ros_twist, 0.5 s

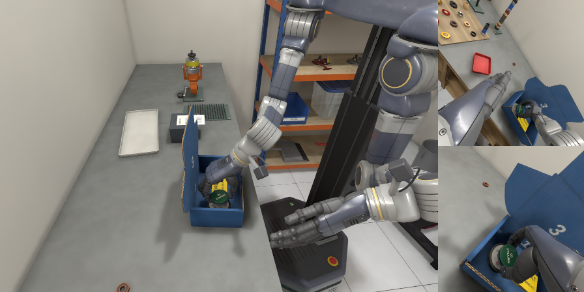R 487 110 56, -1 0 -100, 98 -22 -1, 46, tips 15 15 124, 24 76 125, 7 77 125, -10 43 56, -22 42 51. L 384 287 215, 32 -91 -25, -78 -40 48, 29, tips 55 -104 74, 27 -143 97, 4 -153 102, -18 -144 97, -40 -123 85. Base. Camera 649 563 616, -26 -75 -61, -95 32 1

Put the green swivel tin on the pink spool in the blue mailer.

right_twist: {linear: {x: 0.000, y: 0.000, z: -0.039}, angular: {x: 0.00, y: 0.00, z: 0.00}}
right_gripper: {position: 0.046}
right_thumb: {thumb_x: -0.002, thumb_y: -0.030, thumb_z: 0.004}
right_index: {index_x: 0.000, index_y: 0.015, index_z: 0.002}
right_middle: {middle_x: 0.000, middle_y: 0.015, middle_z: 0.004}
right_ring: {ring_x: 0.000, ring_y: 0.000, ring_z: 0.000}
right_little: {little_x: 0.000, little_y: 0.000, little_z: 0.000}
left_twist: {linear: {x: 0.000, y: 0.000, z: 0.000}, angular: {x: 0.00, y: 0.00, z: 0.00}}
left_gripper: {position: 0.029}
left_thumb: {thumb_x: 0.000, thumb_y: 0.000, thumb_z: 0.000}
left_index: {index_x: 0.000, index_y: 0.000, index_z: 0.000}
left_middle: {middle_x: 0.000, middle_y: 0.000, middle_z: 0.000}
left_ring: {ring_x: 0.000, ring_y: 0.000, ring_z: 0.000}
left_little: {little_x: 0.000, little_y: 0.000, little_z: 0.000}
cmd_vel: {linear: {x: 0.000, y: 0.000}, angular: {z: 0.000}}
